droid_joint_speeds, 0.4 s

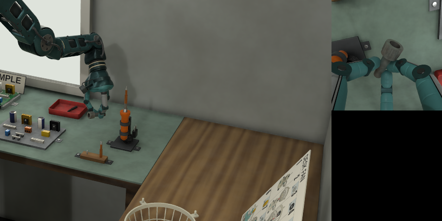R joints 2 33 48 -36 -98 -65, 517 -84 108, 0 0 -100, 46 89 0, 9, tips 0 -20 152, 7 4 151, -9 5 148. Torso joints 796. Camera -892 -1161 976, 78 45 -43, 53 -85 8

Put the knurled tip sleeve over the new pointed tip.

[-0.02, -0.10, 0.24, -0.04, -0.05, -0.01, 1.00, 0.000, 0.000, 0.000, 0.000, 0.000, 0.000, 0.000, 0.000, 0.000, 0.000]
